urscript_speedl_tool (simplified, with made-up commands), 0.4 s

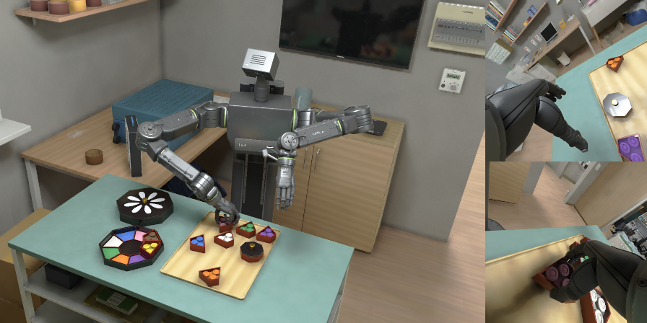R 1 1107 1530, 0 100 0, 100 0 6, 52, tips 13 7 105, 20 71 105, 5 71 106, -9 33 55, -18 33 50. L 184 908 1401, 0 100 0, 6 0 100, 81, tips 13 10 103, 18 -89 104, 3 -90 105, -11 -90 102, -24 -88 86. Base. Camera 1143, 3 48 88, 100 -6 0

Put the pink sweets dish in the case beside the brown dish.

right: speedl(in_tool([0.000, -0.004, -0.105, 0.00, 0.00, 0.02]), a=5)
right: rq_move(146)
right: set_thumb([0.002, 0.045, -0.008])
right: set_index([-0.002, -0.024, -0.002])
right: set_middle([0.000, -0.026, -0.005])
right: set_ring([0.003, 0.000, -0.008])
right: set_little([0.002, 0.000, -0.007])
left: speedl(in_tool([0.000, 0.000, 0.000, 0.00, 0.00, 0.00]), a=5)
left: rq_move(0)
left: set_thumb([0.000, 0.000, 0.000])
left: set_index([0.000, 0.000, 0.000])
left: set_middle([0.000, 0.000, 0.000])
left: set_ring([0.000, 0.000, 0.000])
left: set_little([0.000, 0.000, 0.000])
set_base([0.000, 0.000, 0.000])
